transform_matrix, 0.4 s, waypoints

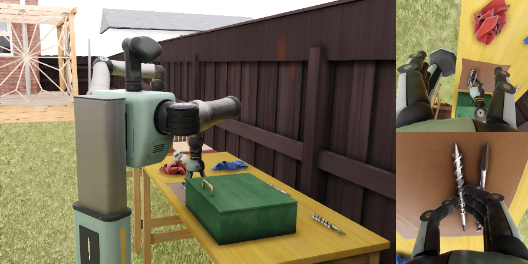R 499 42 23, 1 0 -100, -83 56 -1, 9, tips 0 -14 144, 23 12 146, 0 12 146, -23 12 146. L 536 344 293, -1 0 -100, 87 -50 -1, 126, tips 0 76 145, 23 -74 147, 0 -74 147, -23 -74 147. Base. Camera -923 -1073 634, 78 60 -18, 62 -79 1
right matrix: -0.562 -0.827 0.007 0.499 -0.827 0.562 -0.004 0.042 0.000 -0.008 -1.000 0.023; gripper: 0.009; thumb: 0.000 -0.014 0.144; index: 0.023 0.012 0.146; middle: 0.000 0.012 0.146; ring: -0.023 0.012 0.146
left matrix: 0.495 0.869 -0.009 0.536 0.869 -0.495 -0.003 0.344 -0.007 -0.007 -1.000 0.293; gripper: 0.126; thumb: 0.000 0.076 0.145; index: 0.023 -0.074 0.147; middle: 0.000 -0.074 0.147; ring: -0.023 -0.074 0.147
base: 0.000 0.000 0.000

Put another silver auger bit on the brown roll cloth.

right matrix: -0.566 -0.824 0.007 0.499 -0.824 0.566 0.003 0.043 -0.006 -0.004 -1.000 0.019; gripper: 0.000; thumb: 0.000 0.001 0.138; index: 0.023 0.003 0.143; middle: 0.000 0.003 0.143; ring: -0.023 0.003 0.143
left matrix: 0.496 0.868 -0.006 0.536 0.868 -0.496 0.002 0.344 -0.001 -0.006 -1.000 0.293
base: 0.000 0.000 0.002
